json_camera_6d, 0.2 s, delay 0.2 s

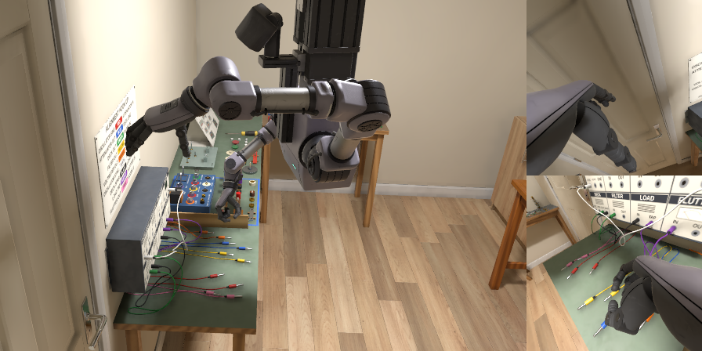R -127 188 2143, 44 89 -5, -85 40 -33, 7, tips 16 31 108, 22 62 109, 5 44 75, -11 40 66, -27 38 60. L -227 -59 1131, -21 79 58, 98 14 17, 96, tips 15 12 123, 26 -105 124, 5 -106 125, -16 -106 122, -40 -102 103. Base. Camera 2103, 4 -88 -47
{"right": {"position": [-0.127, 0.188, 2.143], "rotation": [0.273, -0.192, -0.943, -0.854, 0.403, -0.330], "gripper": 0.007, "thumb": [0.016, 0.031, 0.108], "index": [0.022, 0.062, 0.109], "middle": [0.005, 0.044, 0.075], "ring": [-0.011, 0.040, 0.066], "little": [-0.027, 0.038, 0.060]}, "left": {"position": [-0.227, -0.059, 1.131], "rotation": [-0.052, -0.596, 0.801, 0.976, 0.139, 0.166], "gripper": 0.096, "thumb": [0.015, 0.012, 0.123], "index": [0.026, -0.105, 0.124], "middle": [0.005, -0.106, 0.125], "ring": [-0.016, -0.106, 0.122], "little": [-0.040, -0.102, 0.103]}, "base": [0.000, 0.000, 0.000]}

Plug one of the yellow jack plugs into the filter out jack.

{"right": {"position": [-0.105, 0.254, 2.142], "rotation": [0.809, 0.005, -0.588, -0.542, 0.396, -0.742], "gripper": 0.007, "thumb": [0.016, 0.031, 0.108], "index": [0.022, 0.062, 0.110], "middle": [0.005, 0.043, 0.074], "ring": [-0.012, 0.040, 0.065], "little": [-0.027, 0.037, 0.059]}, "left": {"position": [-0.227, -0.059, 1.130], "rotation": [-0.052, -0.596, 0.801, 0.976, 0.138, 0.166], "gripper": 0.096, "thumb": [0.015, 0.012, 0.123], "index": [0.026, -0.105, 0.124], "middle": [0.005, -0.106, 0.125], "ring": [-0.016, -0.106, 0.122], "little": [-0.040, -0.102, 0.103]}, "base": [0.000, 0.000, 0.000]}
